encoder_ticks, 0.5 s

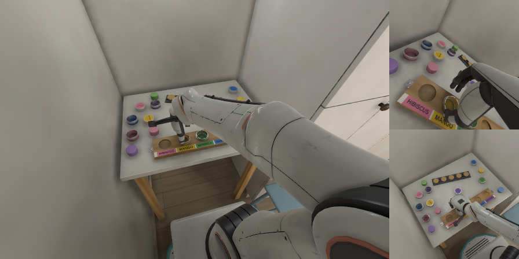R joints -11 -18 137 -24 29 17, 492 81 66, -1 0 -100, 100 -1 -1, 63, tips 22 25 176, 34 109 178, 9 109 178, -14 57 90, -31 56 82. Torso joints 417. Camera 16 137 622, 65 -17 -74, -25 -97 0
1919,1845,3610,1777,2382,2241,63,22,25,176,34,109,178,9,109,178,-14,57,90,-31,56,82,417

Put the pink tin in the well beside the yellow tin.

1816,1982,3485,1864,2355,2119,64,22,24,176,34,109,178,9,109,178,-14,57,94,-30,56,84,417
